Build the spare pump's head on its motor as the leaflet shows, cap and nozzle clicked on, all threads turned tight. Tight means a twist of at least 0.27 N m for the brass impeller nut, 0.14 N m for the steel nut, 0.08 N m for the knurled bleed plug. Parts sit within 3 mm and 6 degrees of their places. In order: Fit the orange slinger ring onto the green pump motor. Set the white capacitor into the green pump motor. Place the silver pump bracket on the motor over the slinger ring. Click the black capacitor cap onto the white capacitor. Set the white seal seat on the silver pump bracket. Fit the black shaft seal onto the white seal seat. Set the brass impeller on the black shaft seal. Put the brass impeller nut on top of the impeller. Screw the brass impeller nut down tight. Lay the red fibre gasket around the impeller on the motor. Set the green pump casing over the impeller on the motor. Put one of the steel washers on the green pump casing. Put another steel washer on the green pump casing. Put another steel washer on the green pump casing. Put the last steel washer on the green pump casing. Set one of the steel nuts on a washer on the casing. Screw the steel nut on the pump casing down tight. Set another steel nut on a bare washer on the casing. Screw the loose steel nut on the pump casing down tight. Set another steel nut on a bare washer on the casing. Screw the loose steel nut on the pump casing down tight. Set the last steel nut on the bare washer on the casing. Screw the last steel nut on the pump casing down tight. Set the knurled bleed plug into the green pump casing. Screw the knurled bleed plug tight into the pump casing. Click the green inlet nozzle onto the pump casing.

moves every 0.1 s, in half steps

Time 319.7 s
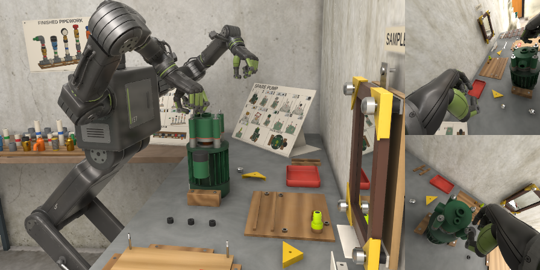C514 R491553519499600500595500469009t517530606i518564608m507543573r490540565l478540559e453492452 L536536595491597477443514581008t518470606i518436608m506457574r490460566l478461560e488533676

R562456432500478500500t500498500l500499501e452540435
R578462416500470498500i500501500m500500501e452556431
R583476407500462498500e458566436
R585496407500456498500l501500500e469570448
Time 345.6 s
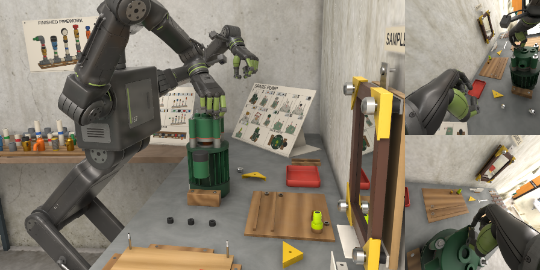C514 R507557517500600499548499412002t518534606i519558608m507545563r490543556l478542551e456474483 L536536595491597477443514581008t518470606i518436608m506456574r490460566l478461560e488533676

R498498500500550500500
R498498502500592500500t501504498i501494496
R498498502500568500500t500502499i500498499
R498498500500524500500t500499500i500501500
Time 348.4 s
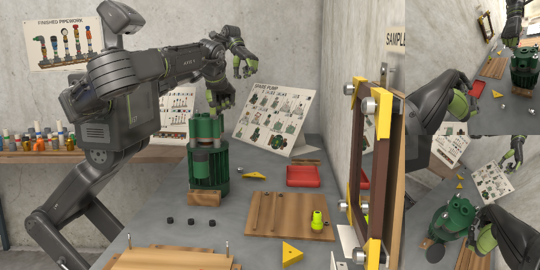C514 R508558518498600499518502598007t518531607i518563608m506543574r490540566l479539559e457516440 L536536595491597477443514581008t518470606i518436608m506456574r490460566l478461560e488533676

R498500500500384498500
R498500502500380498500e582522570
R496500502500380500500
R494498500500378500500t500505500i501495500e571504588
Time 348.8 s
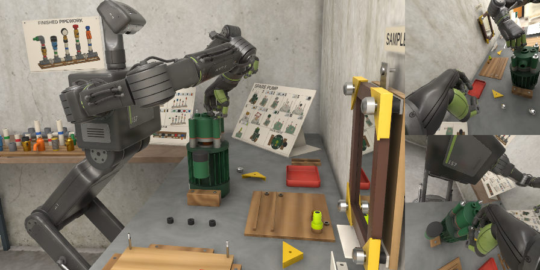C514 R508558518499600500437500577007t518531607i518563608m506543574r490540566l479539559e473522453 L537536595491597477443514581008t518470606i518436608m506456574r490460566l478461560e488533676

R494498498498378498500e559494589
R496498498498398498500i500495500e538476574
R496498500498444500500t500498499
R498498498498504498500t500500498i500497498m500500499
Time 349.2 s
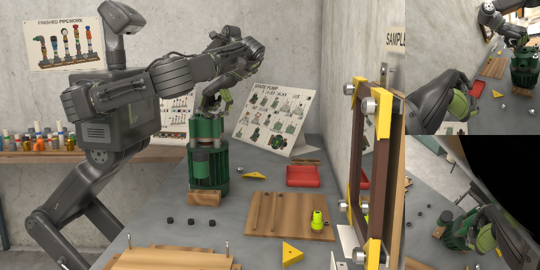C514 R508557519498600500402498519002t518534607i518559609m506543574r490540566l479539559e482520467 L537536595491597477443514581008t518470606i518436608m506456574r490460566l478461560e488533676

R500500496498562498500t500504496i501494496m500500497r500500498l500501498e476492461
R500500496498602498500t500507496i501492495r500500497l501500497
R500498496498620500500i501493496m500500497e439488419
R500498496500624500500t501507498i502492496m500500497r500500497l501500498
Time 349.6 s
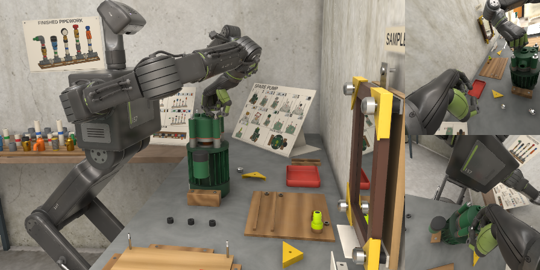C514 R508558519499600499432500573002t517534605i518558608m506543571r490540563l479539557e473518455 L536536595491597477443514581008t518470606i518436608m506456574r490460566l478461560e488533676

R500498494500622500500m500500497r500500497l500500498e418476422
R500498494502620498500m500500497l500500498
R498498494500616498500m500500497r500500497l500500498e415456451
R496498496502608498500
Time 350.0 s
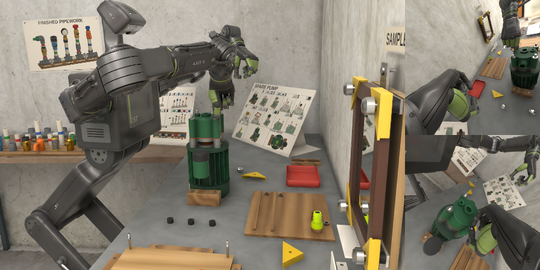C514 R509558518499600498513502599001t518535606i519559608m506544567r490540560l479539554e456512442 L536536595491597477443514581008t518470606i518436608m506456574r490460566l478461560e488533676

R496498496502590498500m500500497r500501497l500501498e437440489
R496498498502570500500
R496498498500562500500
R496498498500560498500m500501498r499501499l500501499e465434526
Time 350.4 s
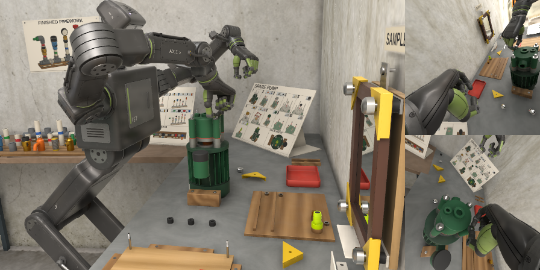C514 R509558517498600499565502576001t518535606i519558608m506544565r490541558l479540552e446500442 L537536595491597477443514581008t518470606i518436608m506456574r490460566l478461560e488533676

R494498498500560498500
R494498498500560500500
R494500498500560500500i501491495m500501499r500501499l500501499
R494500498500564500500e488430565
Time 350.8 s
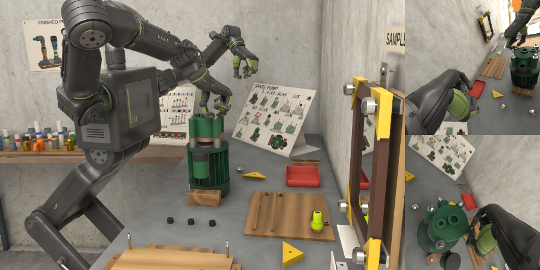C514 R509557517499600499591501540002t518535606i519558608m506545563r490541557l478541552e441486450 L537536595491597477443514581008t518470606i518436608m506456574r490460566l478461560e488533676

R494500500500574500500
R494500498498584500500r500501499e510444580
R494500498498594500500e530466576
R494500498498608500500e551480581
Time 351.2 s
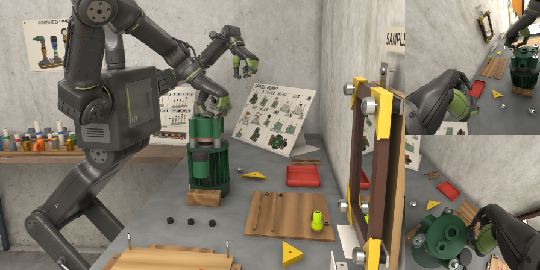C514 R508557517499600500600501490002t518535606i519559608m506545563r490542556l478542551e443474466 L536536595491597477443514581008t518470606i518436608m506456574r490460566l478461560e488533676

R494498500500618500500e572500576
R496498500500620500500e578514574
R496498500498598500500
R496498500498550500500
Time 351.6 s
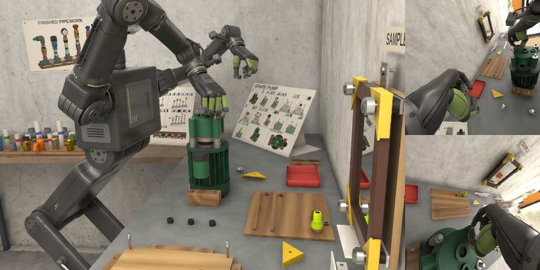C514 R507557517499600499554500416002t518535606i519558609m506545563r490543556l478542551e456475481 L537537595491597477443514581008t518470606i518436608m506456574r490460566l478461560e488533676

R496498500500516500500
hold
hold
R498498500500548500500
